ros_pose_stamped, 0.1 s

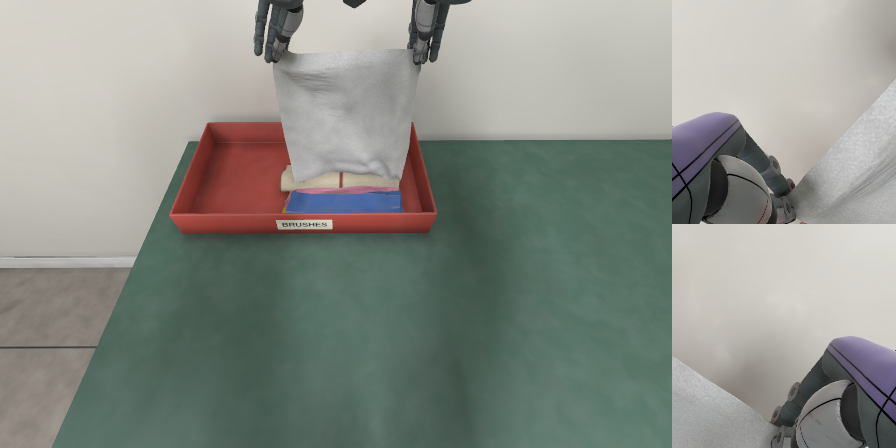R 640 -131 327, 9 0 -100, 100 1 9, 0, tips 13 46 123, 22 52 126, 2 49 125, -12 47 122. L 638 97 327, 8 36 -93, -100 -1 -9, 0, tips 15 -50 122, 23 -54 127, 5 -44 124, -13 -47 121. Base. Head 0 54. Camera 139 0 551, 59 0 -81, 0 -100 0
right_pose: {position: {x: 0.6400, y: -0.1308, z: 0.3266}, orientation: {x: 0.703, y: 0.710, z: 0.034, w: 0.032}}
right_gripper: {position: 0.0000}
right_thumb: {thumb_x: 0.0133, thumb_y: 0.0462, thumb_z: 0.1232}
right_index: {index_x: 0.0219, index_y: 0.0521, index_z: 0.1262}
right_middle: {middle_x: 0.0024, middle_y: 0.0492, middle_z: 0.1254}
right_ring: {ring_x: -0.0125, ring_y: 0.0468, ring_z: 0.1219}
left_pose: {position: {x: 0.6377, y: 0.0974, z: 0.3268}, orientation: {x: -0.703, y: 0.686, z: 0.099, w: 0.160}}
left_gripper: {position: 0.0000}
left_thumb: {thumb_x: 0.0148, thumb_y: -0.0504, thumb_z: 0.1223}
left_index: {index_x: 0.0228, index_y: -0.0542, index_z: 0.1267}
left_middle: {middle_x: 0.0046, middle_y: -0.0438, middle_z: 0.1239}
left_ring: {ring_x: -0.0129, ring_y: -0.0471, ring_z: 0.1211}
base: {forward: 0.0000, left: 0.0000, turn_left: 0.000}
head: {pan: 0.001, tilt: 0.944}

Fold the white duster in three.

right_pose: {position: {x: 0.6235, y: -0.1309, z: 0.3190}, orientation: {x: 0.703, y: 0.711, z: 0.014, w: 0.013}}
right_gripper: {position: 0.0003}
right_thumb: {thumb_x: 0.0203, thumb_y: 0.0807, thumb_z: 0.1025}
right_index: {index_x: 0.0181, index_y: 0.0251, index_z: 0.1128}
right_middle: {middle_x: 0.0050, middle_y: 0.0387, middle_z: 0.1194}
left_pose: {position: {x: 0.6218, y: 0.0974, z: 0.3186}, orientation: {x: -0.700, y: 0.690, z: 0.118, w: 0.142}}
left_thumb: {thumb_x: 0.0199, thumb_y: -0.0814, thumb_z: 0.1020}
left_index: {index_x: 0.0185, index_y: -0.0277, index_z: 0.1137}
left_middle: {middle_x: 0.0054, middle_y: -0.0360, middle_z: 0.1184}
left_ring: {ring_x: -0.0129, ring_y: -0.0477, ring_z: 0.1212}
head: {pan: -0.001, tilt: 0.944}
